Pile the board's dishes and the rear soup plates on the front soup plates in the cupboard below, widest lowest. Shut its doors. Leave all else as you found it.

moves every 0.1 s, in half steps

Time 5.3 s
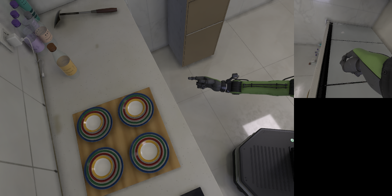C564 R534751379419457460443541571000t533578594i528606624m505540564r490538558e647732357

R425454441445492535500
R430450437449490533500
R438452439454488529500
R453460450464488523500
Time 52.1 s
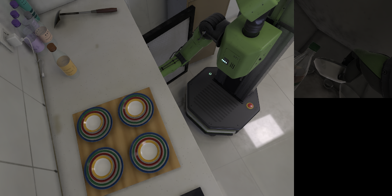C564 R433764359440566456447425460007t515529625i524551625m506551624r490543556e521775444

R508484523
Rt505524492
Ri497492497
hold
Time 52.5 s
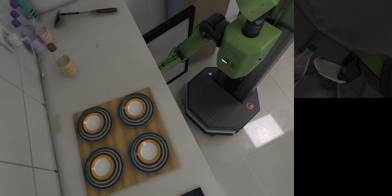C564 R435762363440567456447425460007t516529625i524551625m506551624r490543556e520773448

R498492499
hold
B499500492
B497500476
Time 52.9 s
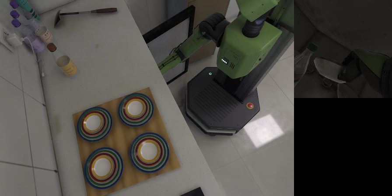C564 R435762364440567456446425460007t516529625i523551626m506551624r490543556e521774449

R496492502t504524492 B496500457
Ri499492497 B495500446
R498494503 B494500444
Ri498493497 B495500453
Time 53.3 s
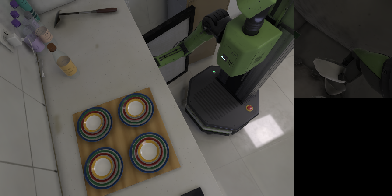C564 R432762389434567465441425468007t515529625i525551626m506551624r490543556e529773461

R498492499 B497500469
hold
R497494494i498493498
hold
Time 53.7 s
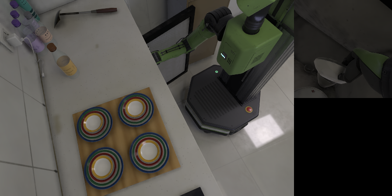C564 R431762399432567469440425472008t515529625i524552626m506551624r490543556e532773465

Ri498491497
Ri498489496
Ri498490496
hold
